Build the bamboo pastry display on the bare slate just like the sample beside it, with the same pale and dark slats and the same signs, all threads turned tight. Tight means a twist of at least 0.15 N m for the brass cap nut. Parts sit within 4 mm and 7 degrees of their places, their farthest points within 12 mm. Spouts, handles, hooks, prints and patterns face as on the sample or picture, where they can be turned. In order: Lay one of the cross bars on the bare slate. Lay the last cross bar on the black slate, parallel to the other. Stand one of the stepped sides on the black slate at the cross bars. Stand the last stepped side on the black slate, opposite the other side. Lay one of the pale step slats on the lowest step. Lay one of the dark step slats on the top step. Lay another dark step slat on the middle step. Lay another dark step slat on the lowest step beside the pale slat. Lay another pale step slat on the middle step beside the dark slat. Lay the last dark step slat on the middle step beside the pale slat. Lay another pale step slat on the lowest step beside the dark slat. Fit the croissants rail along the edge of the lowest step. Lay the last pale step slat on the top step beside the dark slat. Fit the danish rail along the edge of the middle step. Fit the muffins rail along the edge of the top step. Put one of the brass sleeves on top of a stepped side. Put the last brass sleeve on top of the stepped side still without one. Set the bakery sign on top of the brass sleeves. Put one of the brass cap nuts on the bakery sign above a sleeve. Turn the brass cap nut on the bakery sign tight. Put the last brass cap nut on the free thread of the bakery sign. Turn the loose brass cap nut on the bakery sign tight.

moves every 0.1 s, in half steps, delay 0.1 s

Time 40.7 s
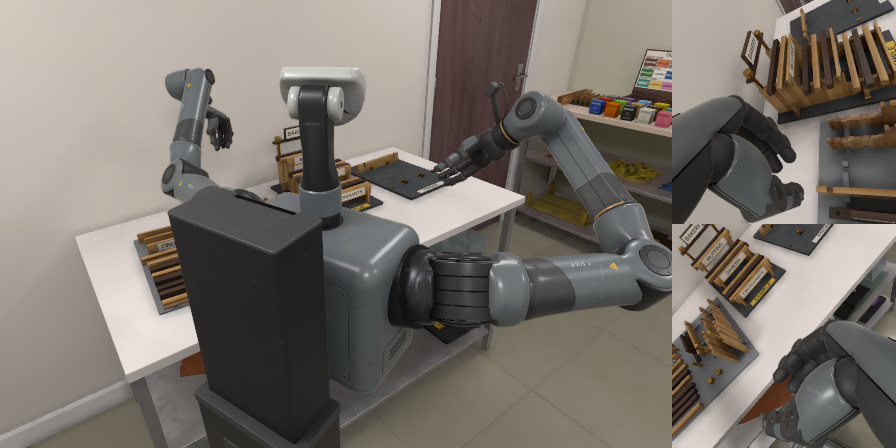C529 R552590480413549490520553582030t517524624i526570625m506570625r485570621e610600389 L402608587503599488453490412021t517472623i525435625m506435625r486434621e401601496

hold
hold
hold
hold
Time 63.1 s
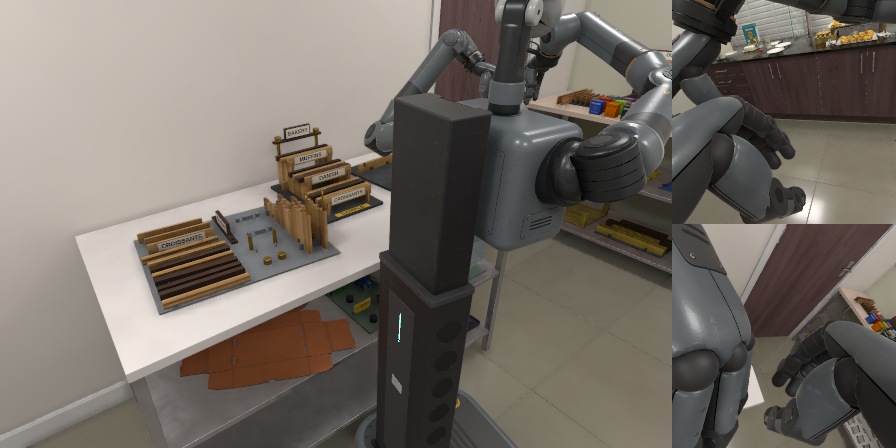C529 R634576581494600502519499598021t517528624i525565625m506566625r486566621e661552474 L610577567502589454406517529029t517476623i526430625m506430624r485430621e529605583

R507512485495502513500
R514520472489504522500
R521528459487506534500
R523538446483508545500
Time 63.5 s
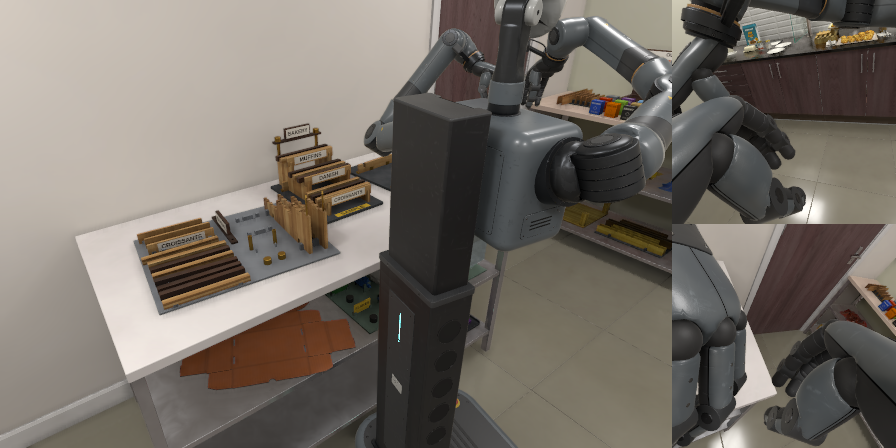C529 R636579577482598498520506598021t517528624i525565625m506566625r486566621e664555473 L610577567502589454406517529029t517476623i526430625m506430624r485430621e529605583

R526544432478508557500
R526544422475508562500
R525540419477508565500
R523536419477510565500
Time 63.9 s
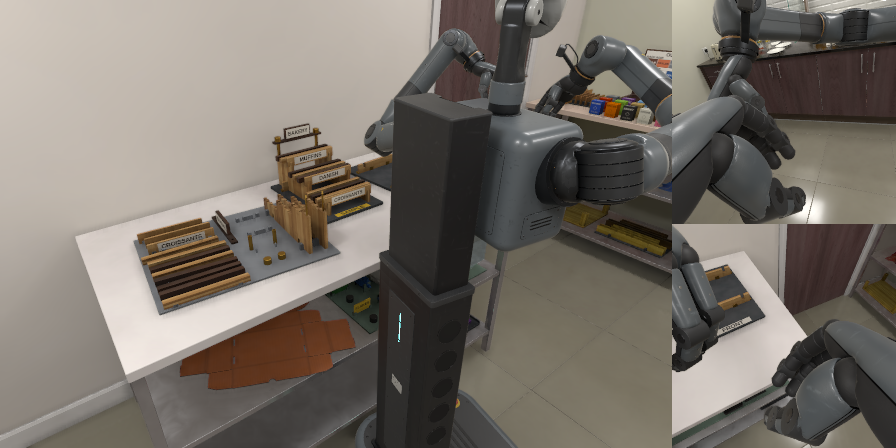C529 R640588561443581486519530594021t517528624i525565625m506566625r486566621e673570464 L610577567502589454406517529029t517476623i526430625m506430624r485430621e529605583

R521534419477510565500
R521528417477508565500
R522526415474508566500
R522522415474508566500
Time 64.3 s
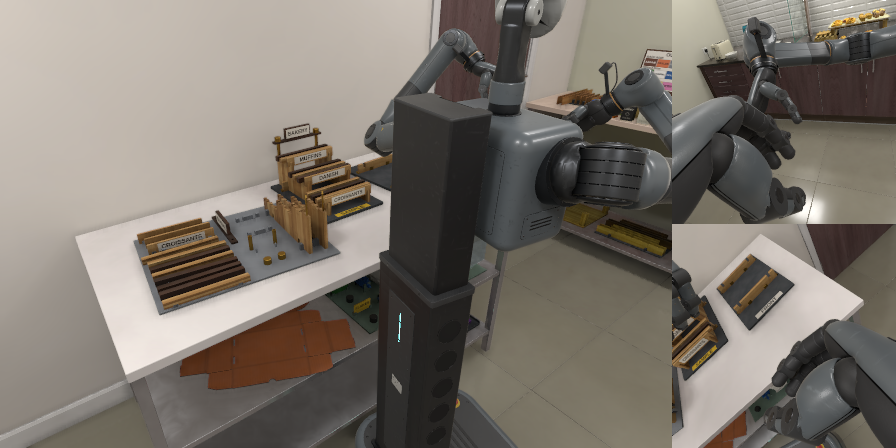C529 R643593544412542481506552585021t517528624i525565625m506566625r486566621e677589450 L610577567502589454406517529029t517476623i526430625m506430624r485430621e529605583

R521520417477508565500
R521516417477508563500
R524516415475506564500
R524514413474506566500
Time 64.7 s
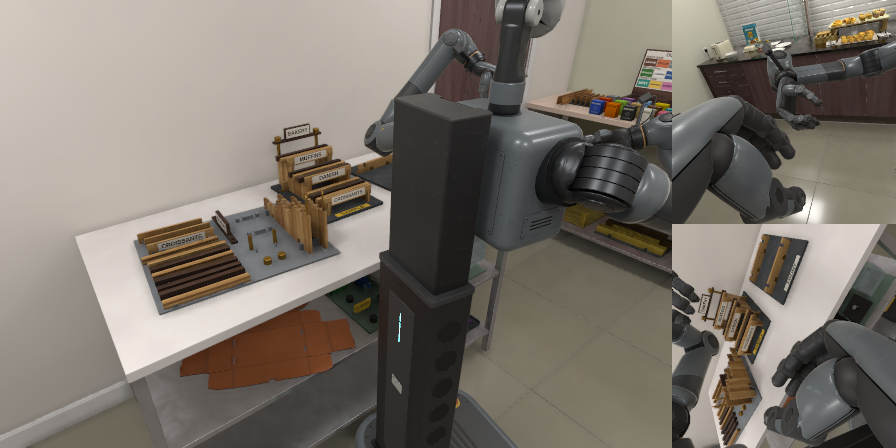C529 R647595526402494484484564575021t517528624i525565625m506566625r486566621e675606434 L610577567502589454406517529029t517476623i526430625m506430624r485430621e529605583

R524514413474506566500
R525514415474504566500
R525512419473504564500
R524512421471502563500
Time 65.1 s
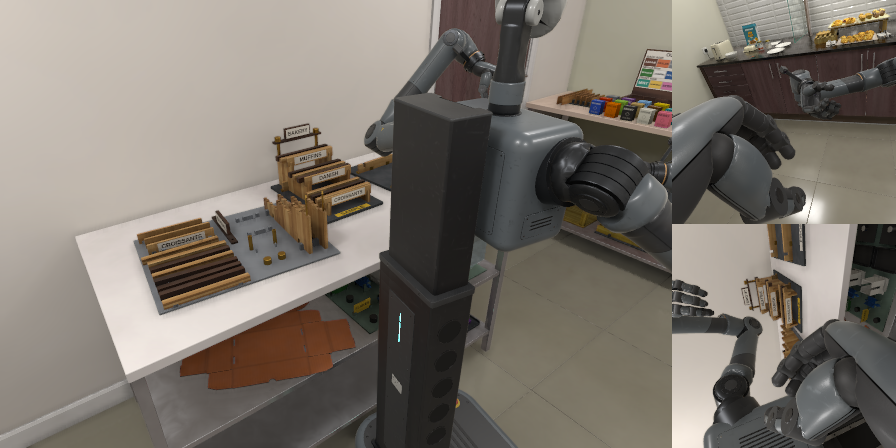C529 R654596508416446494455562564021t517528624i525565625m506566625r486566621e666621417 L610577566502589454406517529029t517476623i526430625m506430624r485430621e529605583

R524512423471500563500
R523510427470498565500e445520421
R522508431470496565500e447508422
R525508436468494565500
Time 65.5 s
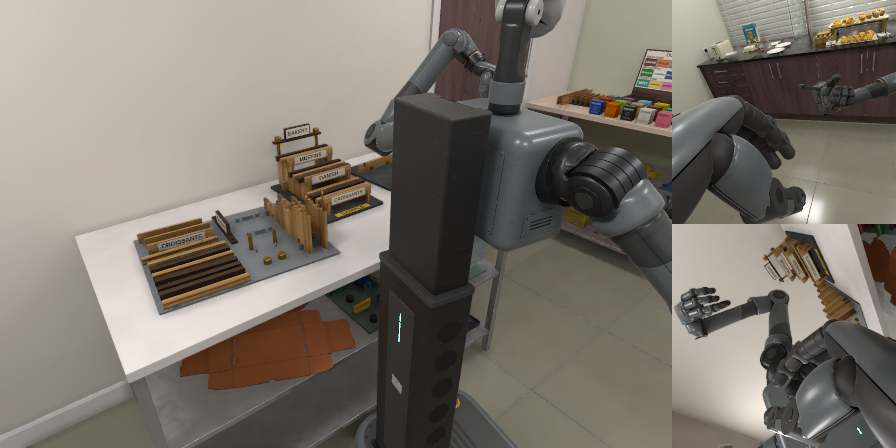C529 R660597493451414511428547551021t517528624i525565625m506566625r486566621e654627399 L610577567502589454406517529029t517476623i526430625m506430624r485430621e529605583

R528508442464492566500
R530506451464488568500
R532504462464488568500
R536502473464486566500e471468441
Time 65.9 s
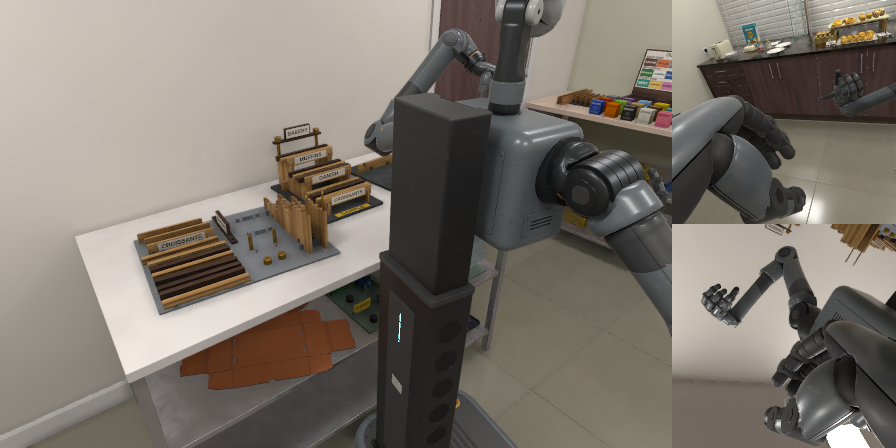C529 R669599482496406535409517537021t517528624i525565625m506566625r486566621e643626383 L610577566502589454406517529029t517476623i526430625m506430624r485430621e529605582

R540502484466486565500e482462449
R546504493466486565500
R551506500466486567500
R556508507466488567500
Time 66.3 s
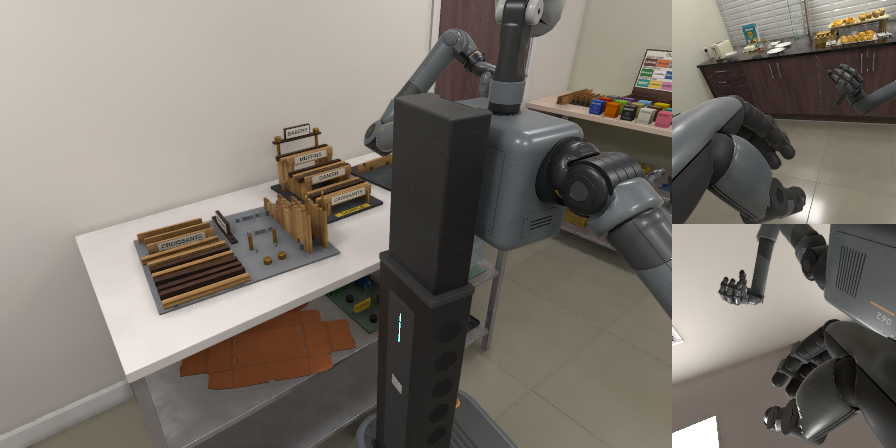C529 R679600479533427559406479527021t517528624i525565625m506566625r486566621e639619372 L610577567502589454406517529029t517476623i526430625m506430624r485430621e529605582

R561510512466490565500
R564514515467492563500e513458478
R568518516467494563500e518456483
R570522516465498560500e517460487
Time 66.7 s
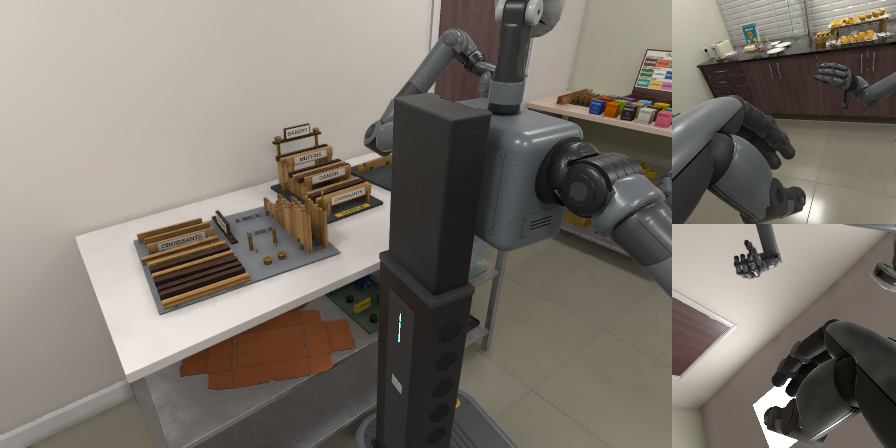C529 R693605483555466577423444530021t517528624i525565625m506566625r486566621e639610366 L610577566502589454406517529029t517476623i526430625m506430624r485430621e529605582

R571524514466502558500e516462491
R569528512466504558500e518464493
R568530506466508556500e519462496
R568532498464512556500
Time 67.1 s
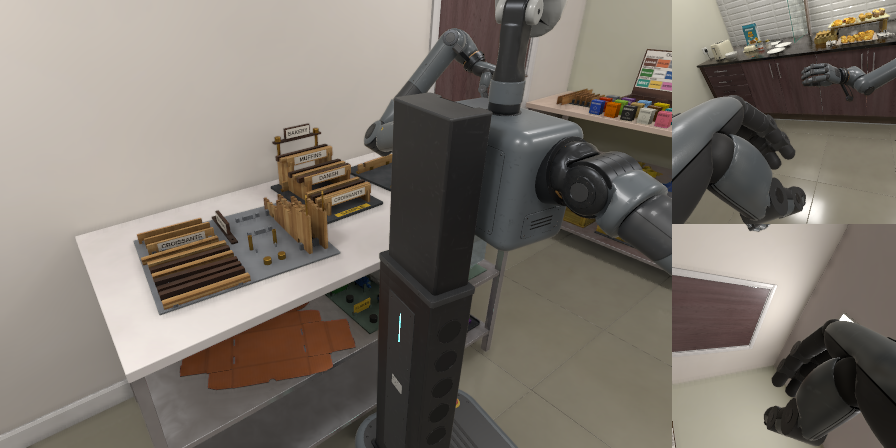C529 R708613485560513579453426548021t517528624i525565625m506566625r486566621e643602365 L610577567502589454406517529029t517476623i526430625m506430624r485430621e529605582

R565530491462514556500
R561528480461516553500
R557524471459518553500
R546518466464516546500
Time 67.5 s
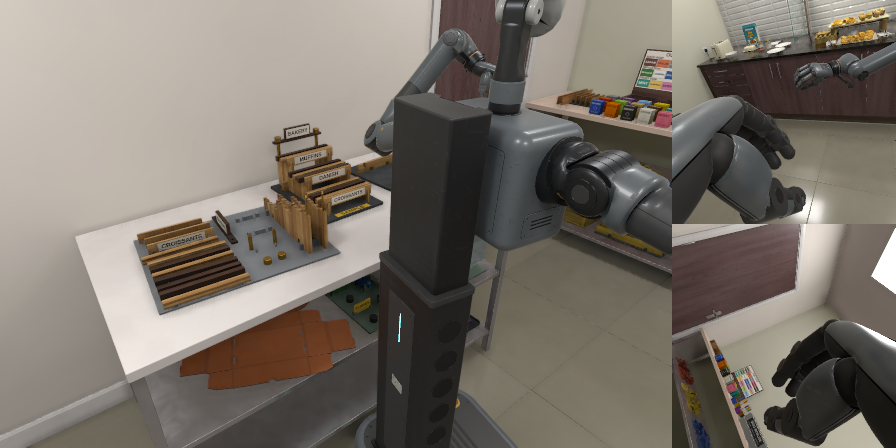C529 R721621482553557563490431571021t517528624i525565625m506566625r486566621e648593364 L610577567502589454406517529029t517476623i526430625m506430624r485430621e529605582

R529508467473514533500
R518502471478512526500
R513500474481510525500
R517496465479512524500
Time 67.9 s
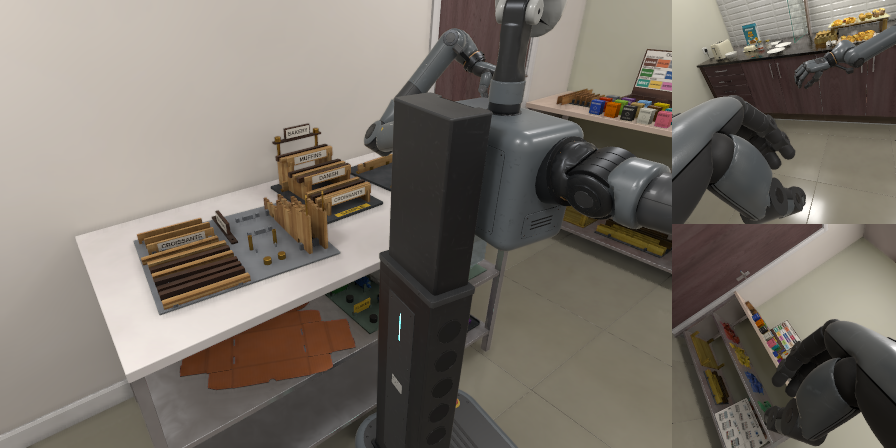C529 R727624474541580545514447583021t517528624i525565625m506566625r486566621e652577365 L610577566502589454406517529029t517476623i526430625m506430624r485430621e529605582

R514490452476516530500e495434505
R505484446474516536500
R489476443474514539500
R485462436474514539500
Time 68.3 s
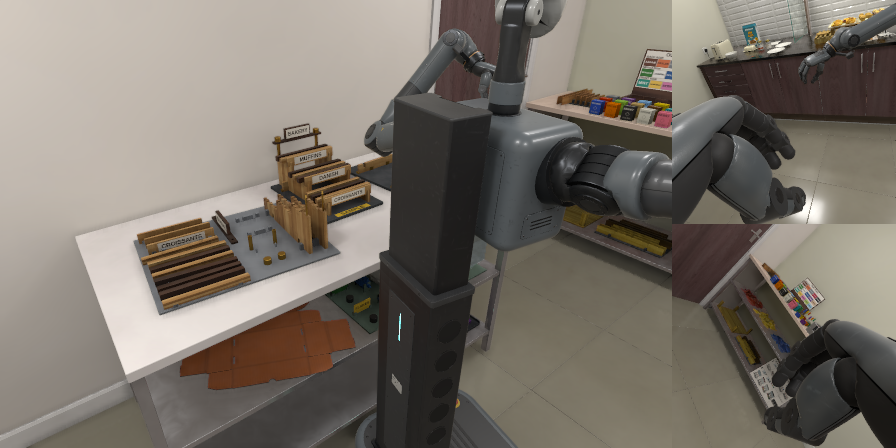C529 R728622463524594525533468589021t517528624i525565625m506566625r486566621e652562366 L610577567502589454406517529029t517476623i526430625m506430624r485430621e529605583

R476456438478512536500
R474456450483510531500
R477464465487508524500
R482476478492504517500
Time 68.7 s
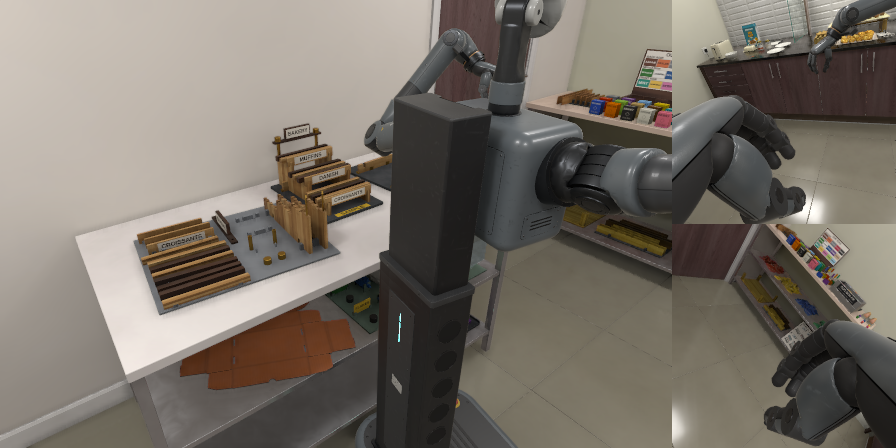C529 R722614451501599510546490588021t517528624i525565625m506566625r486566621e647555365 L610577567502589454406517529029t517476623i526430625m506430624r485430621e529605583

R490486488496502509500
R497494495
hold
hold
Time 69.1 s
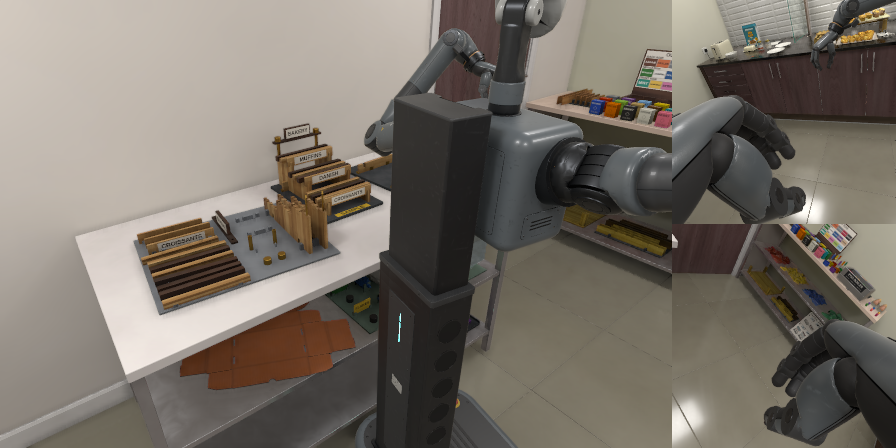C529 R719611448495600508547496588021t517528624i525565625m506566625r486566621e645553365 L610577567502589454406517529029t517476623i526430625m506430624r485430621e529605583

hold
B506500498
B519500492
B531500487
B533500486
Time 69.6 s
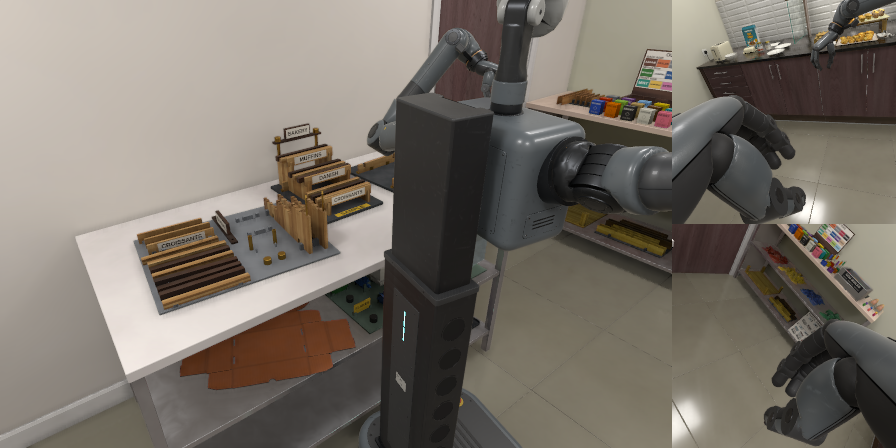C529 R722610448496600508548495587021t517528624i525565625m506566625r486566621e648553365 L614576567502589454406518530029t517476623i526430625m506430624r485430621e533605584

B522500490
B508500497
B499500504
B498500510
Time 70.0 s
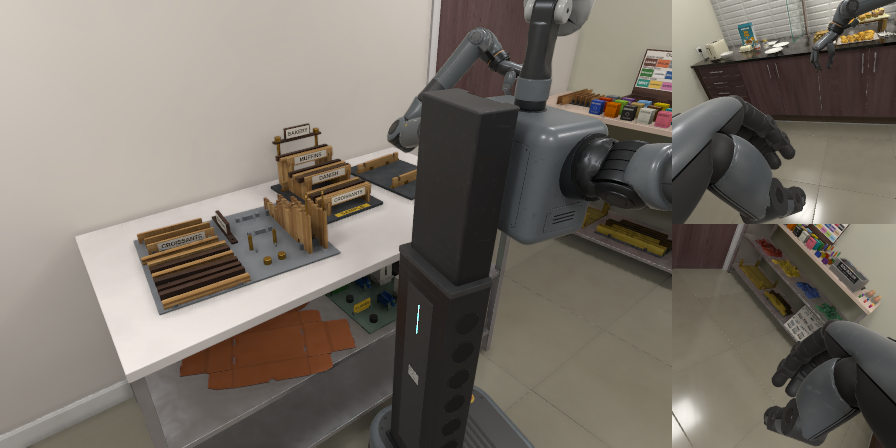C529 R733612449495600507550496586021t517528624i525565625m506566625r486566621e653553367 L628578571499589454407516533029t517476623i526430625m506430624r485430621e545605589

B499500515
B500500519
B501500522
B501500526
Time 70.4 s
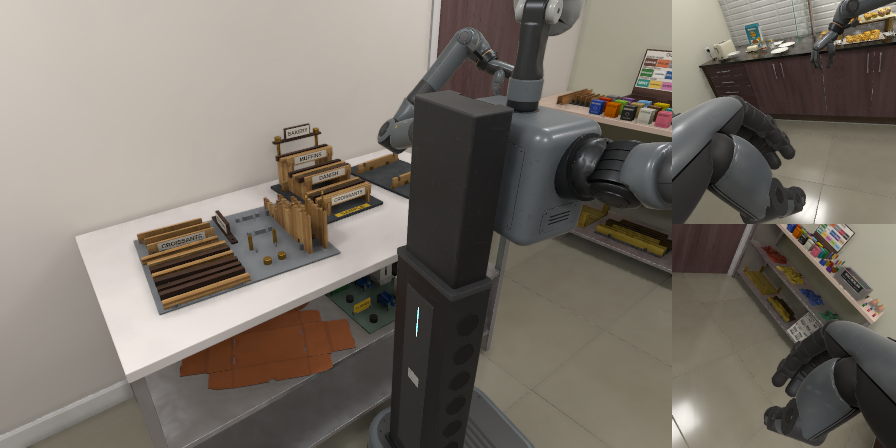C529 R731611455495600507547496588021t517528624i525565625m506566625r486566621e657553370 L621577572502589454406517528029t517476623i526430625m506430624r485430621e540605588

R494496499 L492498498 B500500530
B499500534
B499500538
B500500542
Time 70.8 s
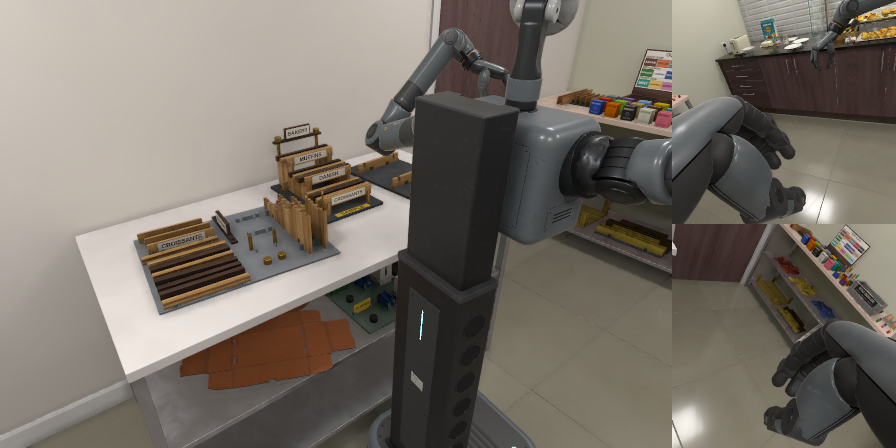C529 R731611467495600507539495592021t517528624i525565625m506566625r486566621e665553377 L612577575506589454404517521029t517476623i526430625m506430624r485430621e530605584

L502500500 B501500546
B500500549
B500500553
B500500556
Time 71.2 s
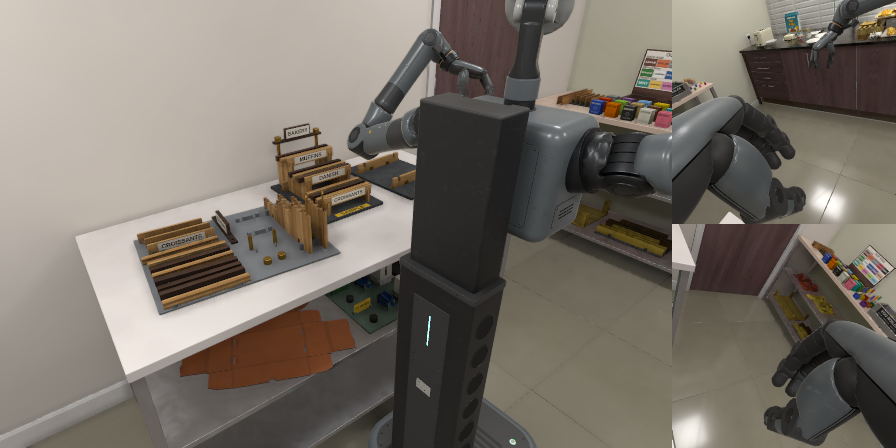C529 R731611488494600506527496596021t517528624i525565625m506566625r486566621e677553389 L598577579512589456402517508029t517476623i526430625m506430624r485430621e516605576

R498500502 L498500500 B500500560
B500500563
B500500566
B500500569
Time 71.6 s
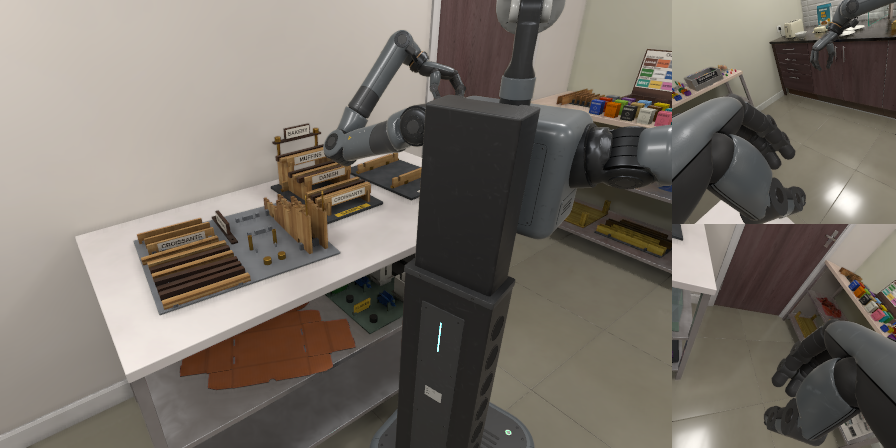C529 R725611514493600505509496599021t517528624i525565625m506566625r486566621e690553408 L579577580520589458402517490029t517476623i526430625m506430624r485430621e498605563

L498500500 B500500571
B500500574
B500500577
B500500580
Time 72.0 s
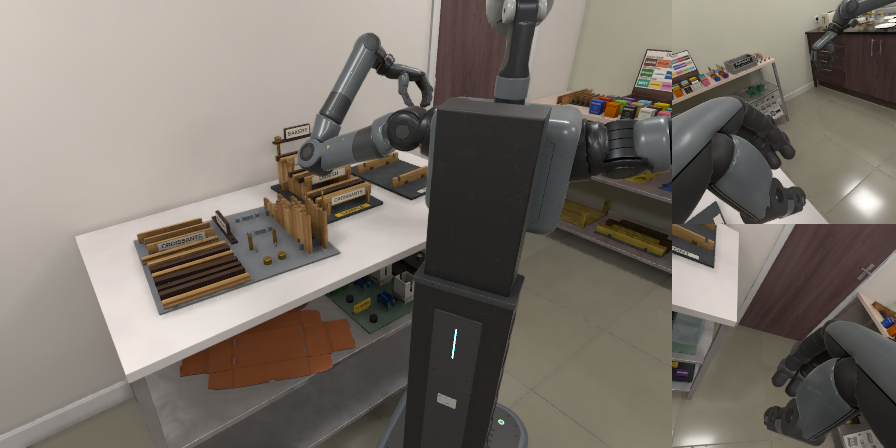C529 R711611548492600503485496599021t517528624i525565625m506566625r486566621e701553433 L552577577529589464407517467029t517476623i526430625m506430624r485430621e480605544

B500500581
R500498500500498500500 B500500582
R500498500 B500500584
B500500586
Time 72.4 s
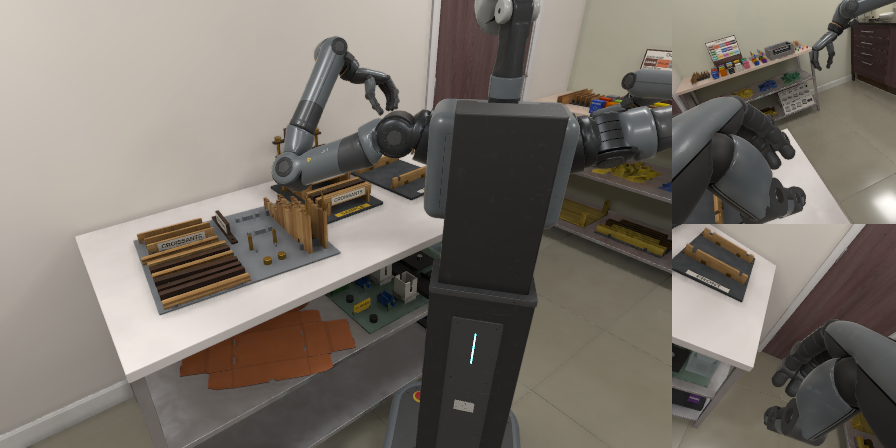C529 R688611578491600501461496592021t517528624i525565625m506566625r486566621e706553463 L527577567537589472418517446029t517476623i526430625m506430624r485430621e465605519

B500500587
R498500500 B500500587
B500500588
B500500590
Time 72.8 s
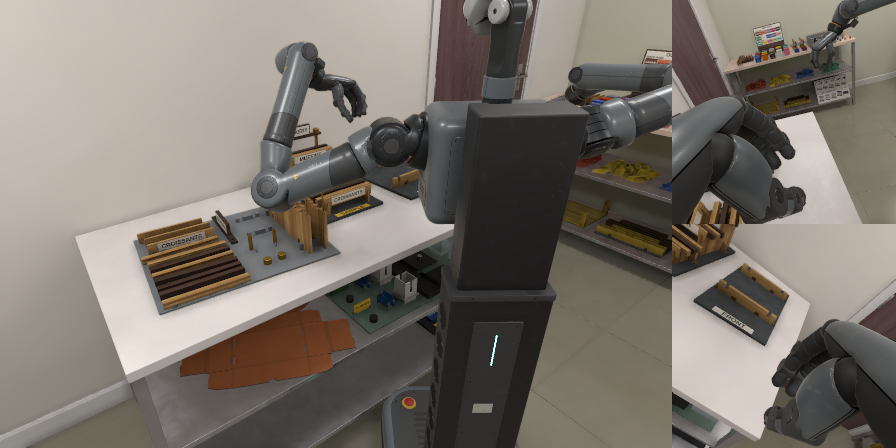C529 R657611602491600499439496579021t517528624i525565625m506566625r486566621e704553496 L504577551543589483434517427029t517476623i526430625m506430624r485430621e457605488

B500500590
B500500589
B500500589
B500500589
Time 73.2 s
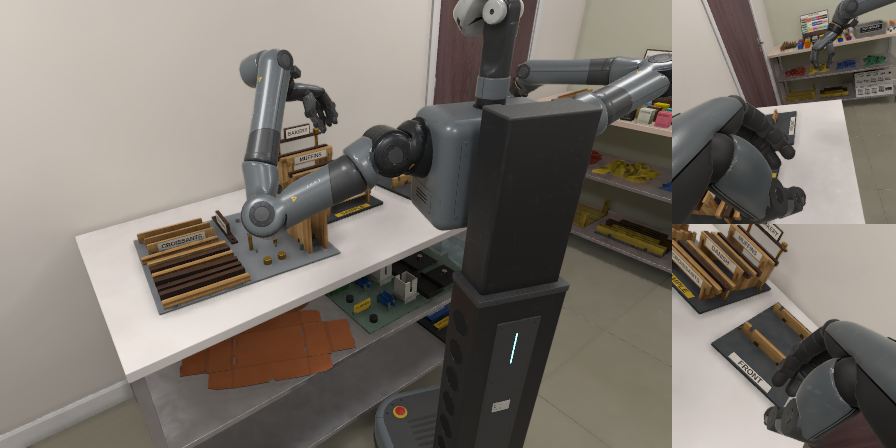C529 R619611618492600496420496560021t517528624i525565625m506566625r486566621e693553528 L485577528546589495456517412029t517476623i526430625m506430624r485430621e456605455

B500500588
B500500588
B500500586
B500500585
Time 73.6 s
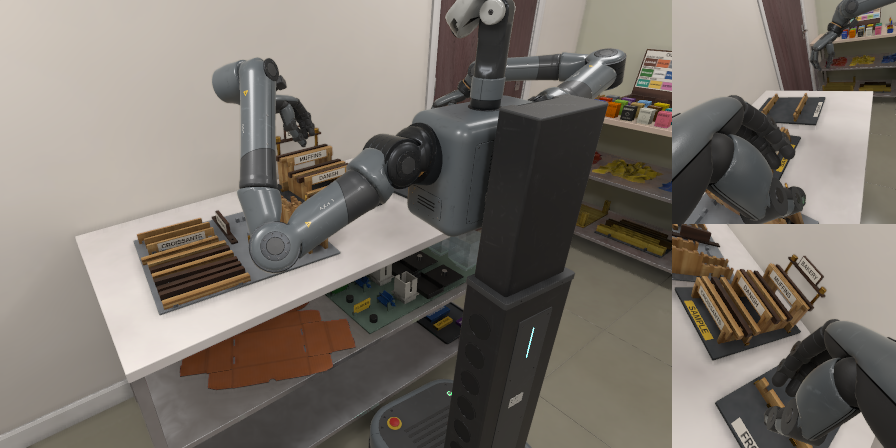C529 R580611623493600494407496537021t517528624i525565625m506566625r486566621e674553556 L473577502546589507480517403029t517476623i526430625m506430624r485430621e464605424

B500500584
B500500582
B500500580
B500500578
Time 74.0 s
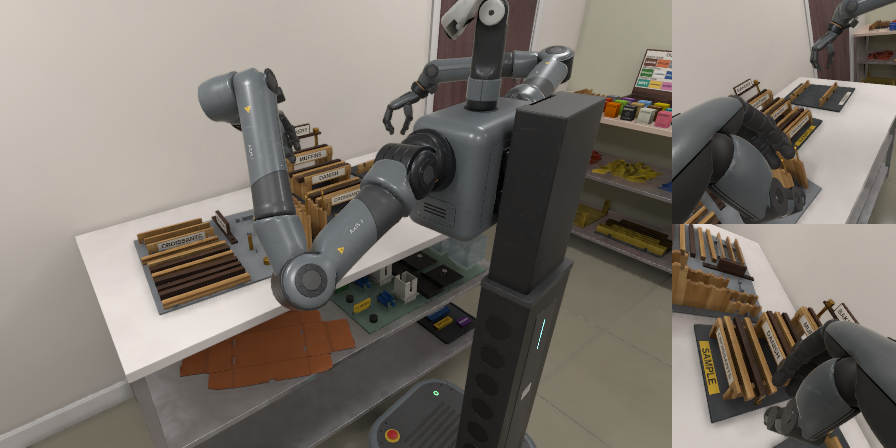C529 R542611619495600493401496514021t517528624i525565625m506566625r486566621e650553576 L469577475543589518505517402029t517476623i526430625m506430624r485430621e479605397

B500500575
B500500572
R502500500 B500500570
B500500568
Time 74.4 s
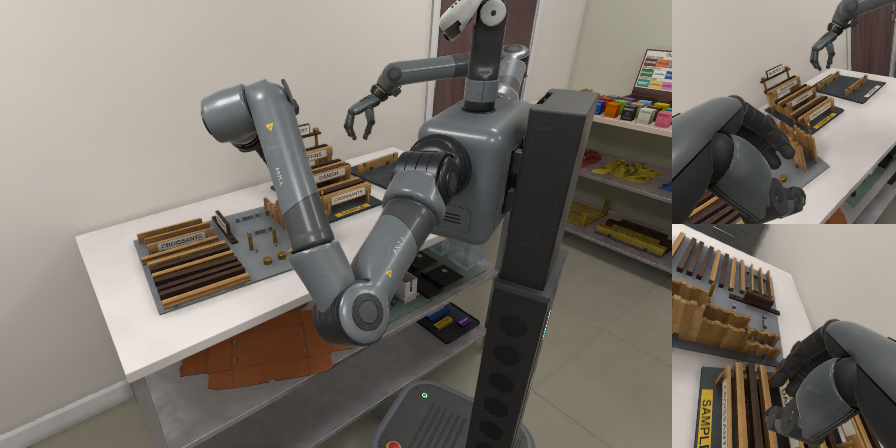C529 R510611607496600492400496491021t517528624i525565625m506566625r486566621e624553590 L470577451538589527526517405029t517476623i526430625m506430624r485430621e499605377

B500500565
B500500561
B500500558
B500500555
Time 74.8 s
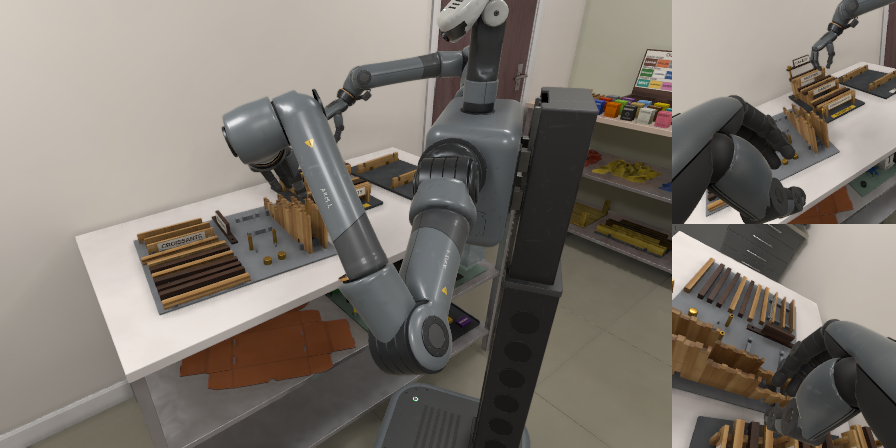C529 R485611591498600491404496472021t517528624i525565625m506566625r486566621e600553596 L476577430532589533544517412029t517476623i526430625m506430624r485430621e518605363

B500500551
B500500547
R502500502 B500500543
B500500539
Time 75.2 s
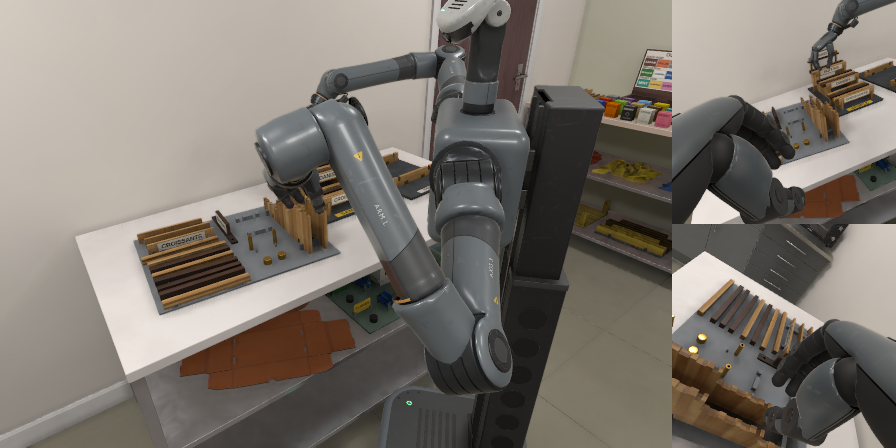C529 R468611576499600491409496458021t517528624i525565625m506566625r486566621e580553598 L483577416526589538557517420029t517476623i526430625m506430624r485430621e536605355

R502500502500502500500 L500500502 B500500536
B500500532
B500500528
B500500523
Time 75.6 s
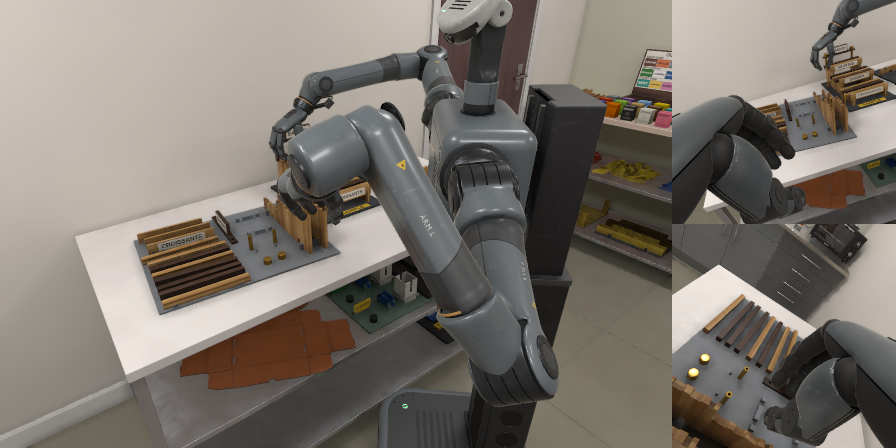C529 R458611564500600491414496450021t517528624i525565625m506566625r486566621e566553597 L489577406522589540565517426029t517476623i526430625m506430624r485430621e549605351

B500500519
B500500515
R502500502 L500498502 B500500511
B500500506
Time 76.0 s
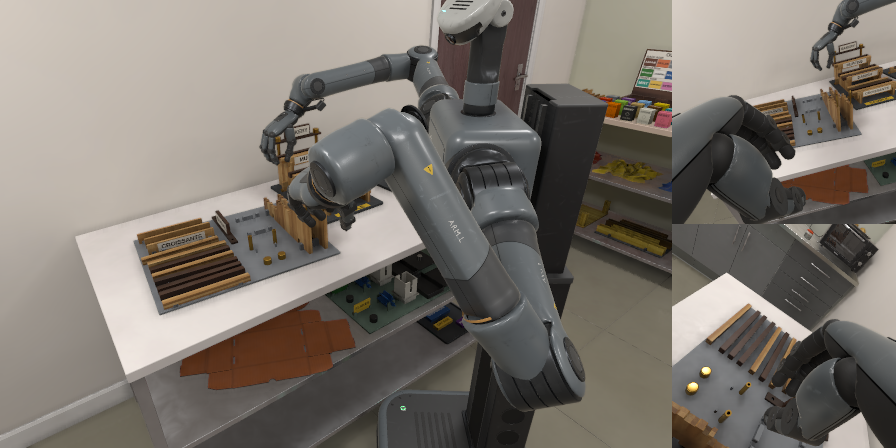C529 R453611558501600491417496445021t517528624i525565625m506566625r486566621e558553596 L493577401520589541569517429029t517476623i526430625m506430624r485430621e556605349

hold
hold
hold
R500506500 L500506500
R500518500e500518500 L500518500e500518500
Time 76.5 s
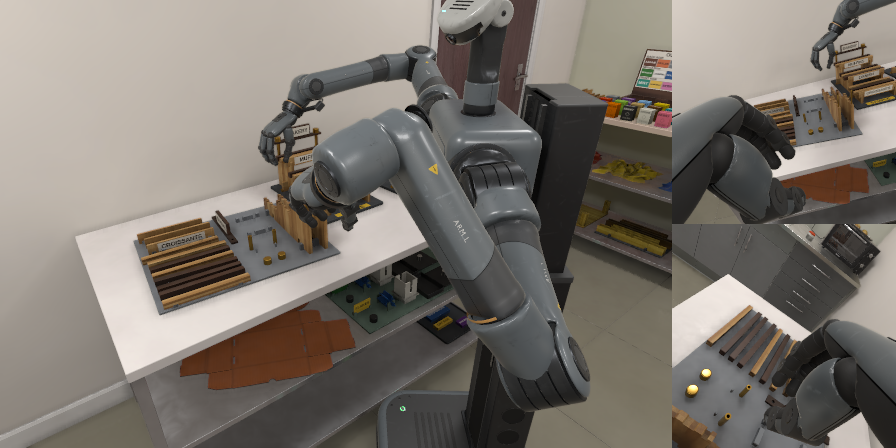C529 R453611557501600491417496445021t517528624i525565625m506566625r486566621e557553596 L493577401520589541569517430029t517476623i526430625m506430624r485430621e557605349

R500534500e500536500 L500534500e500536500
R500548500e500544500 L500546500e502546500
R500552500e500544500 L500552500e504550503
R500548500e500544500 L500550500e502548502
